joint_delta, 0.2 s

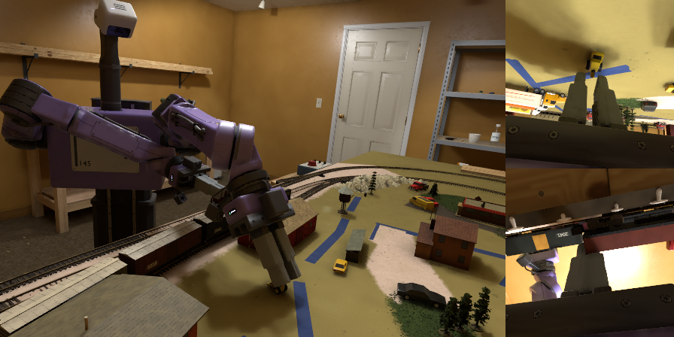R joints 116 -20 71 90 4 61 -82, 432 333 1046, 68 71 -18, -72 69 0, 2. L joints 113 -9 -49 43 52 -55 30, 766 415 1033, 51 36 -78, -58 82 0, 13. Torso joints 693. Camera 1178 289 1293, -96 16 -24, 14 99 7

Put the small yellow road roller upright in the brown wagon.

R500500500500500500500502 L500500500497500498502497
